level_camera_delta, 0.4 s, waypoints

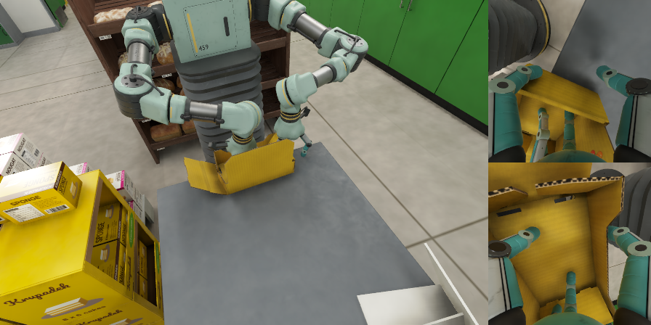R -79 615 575, -16 96 21, 40 -13 91, 104, tips 0 -57 146, 53 32 146, -51 33 146. L 87 602 602, -3 100 3, 97 3 -25, 92, tips 0 53 147, 46 -27 147, -48 -28 147. Base. Camera 640, -8 73 68, 99 10 0

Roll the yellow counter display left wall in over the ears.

R497513501503498502499t500498500i497497500m499497501 L504505504515488494496i500500500m505506500 B500500500
